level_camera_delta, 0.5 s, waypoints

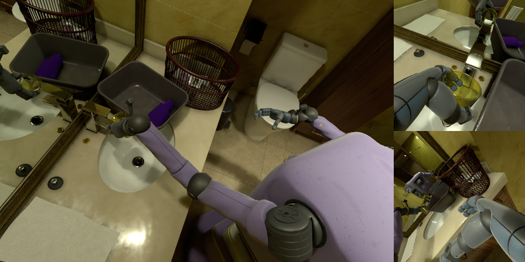R 492 748 590, -77 19 -61, -52 37 77, 83, tips 17 -11 104, 26 92 107, 7 92 107. L -107 803 520, 11 72 69, 83 -44 33, 49, tips 17 -8 105, 26 -73 106, 7 -73 106. Camera 937, 20 82 54, 97 -23 0

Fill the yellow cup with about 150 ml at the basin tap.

R500500499 L478501514500500500485t502474496i500520495m500511498
